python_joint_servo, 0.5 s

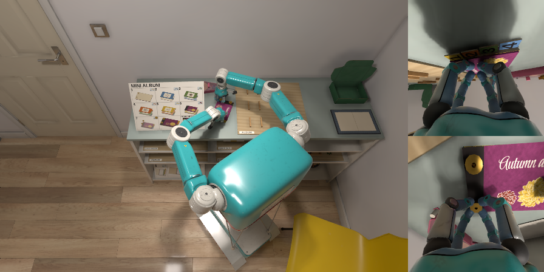R joints 72 39 -59 61 76 -91 -42, 591 -253 24, -1 -1 -100, 24 97 -2, 14, tips 0 -14 123, 14 0 122, 0 14 123, -13 0 122. L joints 96 9 -98 71 -95 29 152, 488 -182 29, 24 -59 -77, 51 76 -42, 12, tips 0 13 123, 13 0 123, 0 -13 123, -12 0 123. Torso joints 375. Base. Camera -200 444 1327, 42 -29 -86, -59 -81 -1
right.servo_j([1.265, 0.679, -1.038, 1.071, 1.328, -1.583, -0.729])
right.gripper.move(0.014)
right.move_thumb(0.000, -0.014, 0.123)
right.move_index(0.014, 0.000, 0.122)
right.move_middle(0.000, 0.014, 0.123)
right.move_ring(-0.013, 0.000, 0.122)
left.servo_j([1.682, 0.159, -1.704, 1.237, -1.652, 0.500, 2.647])
left.gripper.move(0.012)
left.move_thumb(0.000, 0.013, 0.123)
left.move_index(0.013, 0.000, 0.123)
left.move_middle(0.000, -0.013, 0.123)
left.move_ring(-0.012, 0.000, 0.123)
torso.move(0.375)
base.move(0.000, 0.000, 0.000)

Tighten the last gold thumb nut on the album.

right.servo_j([1.236, 0.661, -0.970, 1.072, 1.272, -1.615, 0.465])
right.gripper.move(0.000)
right.move_thumb(0.000, 0.008, 0.108)
right.move_index(-0.014, 0.000, 0.102)
right.move_middle(0.000, -0.017, 0.101)
right.move_ring(0.015, 0.000, 0.102)
left.servo_j([1.676, 0.153, -1.708, 1.230, -1.652, 0.499, 2.643])
left.gripper.move(0.014)
left.move_thumb(0.000, 0.015, 0.125)
left.move_index(0.020, 0.000, 0.126)
left.move_middle(0.000, -0.013, 0.124)
left.move_ring(-0.013, 0.000, 0.123)
